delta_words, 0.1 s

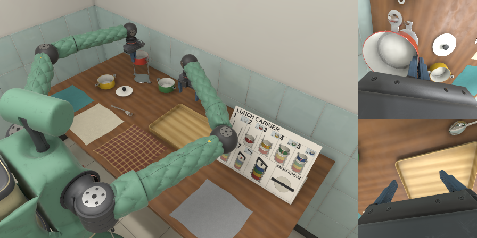R 49 982 1272, 0 100 0, 75 0 -67, 110. L -302 972 1635, 1 100 0, -67 0 -75, 4. Base. Camera 1931, 0 68 74, 100 1 0

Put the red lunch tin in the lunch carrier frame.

R right 0 tipaway 0 L down 5 tipaway 0 close 4 B500500500
